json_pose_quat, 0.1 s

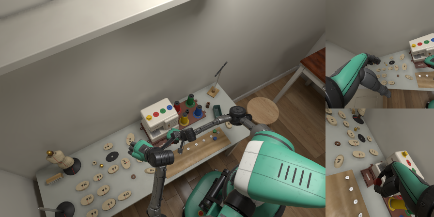R 499 -25 196, 1 -1 -100, 98 22 0, 11, tips 15 29 124, 16 64 125, 6 45 63, -10 41 57, -22 41 52. L 463 206 617, 0 0 -100, -100 0 0, 96, tips 15 12 123, 21 -106 124, 4 -106 125, -13 -107 122, -28 -104 102. Base. Camera 218 357 1507, 32 -36 -88, -79 -61 -4
{"right": {"position": [0.499, -0.025, 0.196], "rotation": [0.004, 0.625, 0.780, -0.001], "gripper": 0.011, "thumb": [0.015, 0.029, 0.124], "index": [0.016, 0.064, 0.125], "middle": [0.006, 0.045, 0.063], "ring": [-0.010, 0.041, 0.057], "little": [-0.022, 0.041, 0.052]}, "left": {"position": [0.463, 0.206, 0.617], "rotation": [0.000, 0.707, -0.707, 0.000], "gripper": 0.096, "thumb": [0.015, 0.012, 0.123], "index": [0.021, -0.106, 0.124], "middle": [0.004, -0.106, 0.125], "ring": [-0.013, -0.107, 0.122], "little": [-0.028, -0.104, 0.102]}, "base": [0.000, 0.000, 0.000]}

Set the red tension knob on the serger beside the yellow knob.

{"right": {"position": [0.535, -0.041, 0.234], "rotation": [0.005, 0.626, 0.780, -0.001], "gripper": 0.000, "thumb": [0.016, 0.041, 0.120], "index": [0.017, 0.052, 0.122], "middle": [0.006, 0.044, 0.063], "ring": [-0.011, 0.042, 0.057], "little": [-0.021, 0.041, 0.052]}}
